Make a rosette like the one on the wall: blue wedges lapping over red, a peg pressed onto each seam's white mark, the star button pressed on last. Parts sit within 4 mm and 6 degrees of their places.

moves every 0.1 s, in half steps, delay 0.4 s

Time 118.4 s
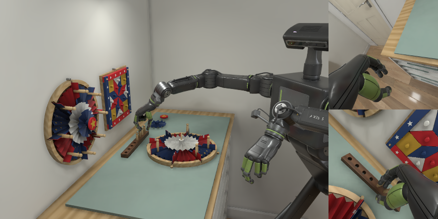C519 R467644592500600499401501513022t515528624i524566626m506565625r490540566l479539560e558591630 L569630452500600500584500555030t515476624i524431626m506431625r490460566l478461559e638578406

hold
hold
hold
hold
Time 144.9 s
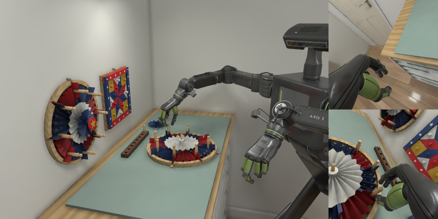C519 R501642603495600493410492457026t515527624i524568625m506568625r490541562l479539555e590592658 L569630452500600500584500555030t515476624i524431626m506431625r490460566l478461559e638578406

R494506495504500498500r500500502
R506510502
R507508501
R504512501
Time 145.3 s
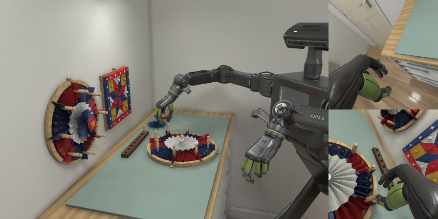C519 R495638600500600499410499457025t515527624i524567625m506567625r490540565l478540558e582590654 L569630452500600499584501555030t515476624i524431626m506431625r490460566l478461559e638578406

R503518500t500499501
R500522500
R502524501
Rt500497501
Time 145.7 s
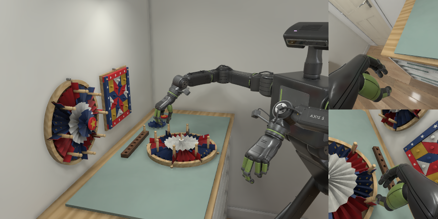C519 R495640600499600500410499457023t515528624i524567625m506566625r490540566l478539559e581590653 L569630452500600500584501555030t515476624i524431626m506431625r490460566l478461559e638577406

R503516502t501497501
hold
hold
R503492502500502500500t501501500i500499500m500499500
